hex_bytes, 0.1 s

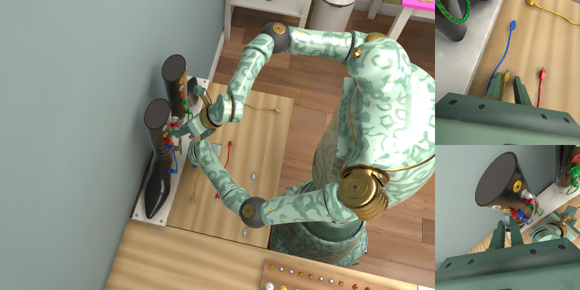R -95 1125 659, -68 73 6, 51 42 75, 12. L -15 1433 779, 8 82 56, 99 0 -14, 26. Base. Camera 1459, 1 88 48, 100 -2 0

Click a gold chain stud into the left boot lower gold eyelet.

8277D883B80E7DF801FFF7F17FE812800800800C25800800800
